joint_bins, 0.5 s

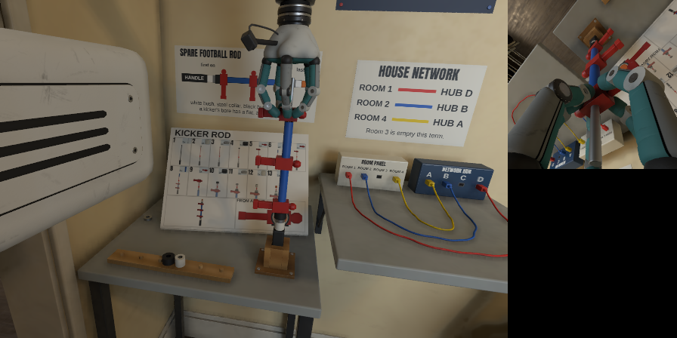R joints 14 24 106 -2 49 -11, 563 -128 364, 1 -3 -100, 100 -2 1, 28, tips 0 -9 145, 23 -8 146, 15 22 146, -17 26 147, -15 -8 145. Torso joints 813. Base. Camera 15 -215 422, 92 25 -31, 28 -96 5

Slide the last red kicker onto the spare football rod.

128 118 125 128 141 127 67 128 119 128 135 126 128 132 134 129 123 133 128 121 126 129 128 128 128 128
